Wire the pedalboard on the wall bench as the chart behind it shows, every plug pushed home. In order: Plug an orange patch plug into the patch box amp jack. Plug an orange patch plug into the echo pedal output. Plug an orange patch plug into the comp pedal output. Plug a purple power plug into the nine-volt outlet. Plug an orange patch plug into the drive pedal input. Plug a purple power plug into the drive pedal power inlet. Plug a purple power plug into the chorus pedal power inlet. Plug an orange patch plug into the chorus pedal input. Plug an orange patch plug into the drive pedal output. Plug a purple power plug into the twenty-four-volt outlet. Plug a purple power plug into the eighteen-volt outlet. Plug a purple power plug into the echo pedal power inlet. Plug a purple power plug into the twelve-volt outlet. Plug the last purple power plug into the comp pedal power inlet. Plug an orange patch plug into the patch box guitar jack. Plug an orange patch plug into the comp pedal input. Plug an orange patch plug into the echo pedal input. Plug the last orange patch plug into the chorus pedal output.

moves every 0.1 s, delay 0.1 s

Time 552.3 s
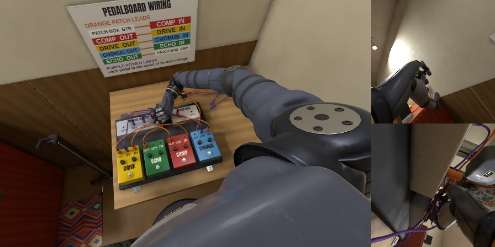C558 R461655345413535465536498407000t514539605i518557608m507545563r490543556l478542550e536593340 L373580280448550570530587460034t515487610i515420610m507457574r490460566l479461560e390590159 E464558

R498511503
R500511504
hold
hold
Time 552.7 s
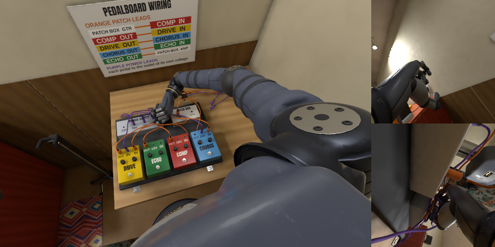C558 R461655346413535465536498407000t514539605i518557608m507545563r490543556l478542550e537593340 L373580280448550570530587460034t515487610i515420610m507457574r490460566l479461560e390590159 E464558

hold
R499510503
R500509502
R500506502
R499503502
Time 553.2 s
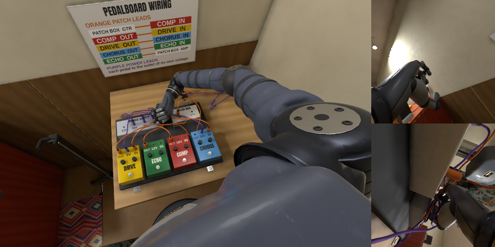C558 R462655345413535465536498407000t514539605i518557609m507545563r490543556l478542550e537593340 L373580280448550570530587460034t515487610i515420610m507457574r490460566l479461560e390590159 E464558

R499501503
R499498502
R499494502
R499490502e504492504
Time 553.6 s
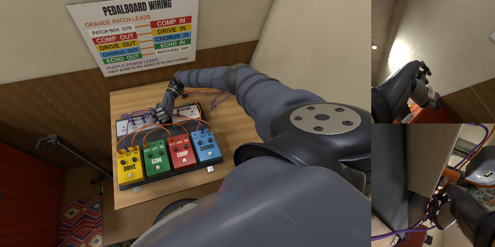C558 R462654344413536466536498407000t516538606i518557609m507545563r490543556l478542550e539592340 L373580280448550569530587460034t515487610i515420610m507457574r490460566l479461560e390590158 E464558

R499487502e505491505
R500489500t504518488i504480486e505493504
R500493499t504514491i504484490m500500499r500500499
Rt503510494i502488493
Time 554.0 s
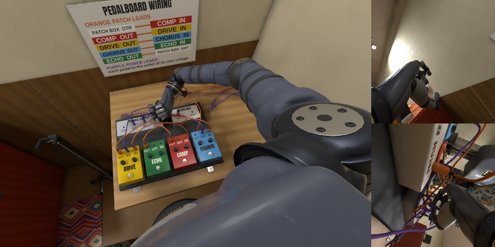C558 R462650345413535466536499407000t516538606i519556609m507545563r490543556l478542550e542589341 L373580280448550569530587460034t515487610i515420610m507457574r490460566l479461560e390590158 E464558

Rt503509495
hold
hold
L500500500
